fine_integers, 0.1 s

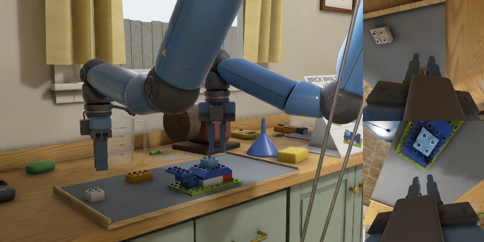R 483 -73 91, 0 0 -100, 71 70 0, 18. L 609 203 67, 0 0 -100, 94 -35 0, 21. Base. Camera -271 623 303, 79 -60 -14, -61 -79 -2
48283,-7283,9096,-12069,-29001,-8,1792,60946,20302,6735,-25751,-17968,6,2132,0,0,0

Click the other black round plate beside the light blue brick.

50028,-12877,9163,-12054,-28986,1,1792,61884,14648,6698,-25752,-17955,11,2132,2,-22,-2
